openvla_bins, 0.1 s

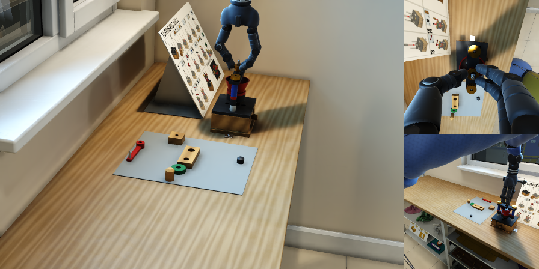R 105 -212 1919, -3 91 41, 98 11 -17, 15, tips 0 -19 176, 15 18 178, -15 19 177. Base. Camera 814, 6 -90 -42

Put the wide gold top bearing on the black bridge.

128 131 129 128 128 128 1 128 128 128 128 128 128 128 128 128 128 128 128
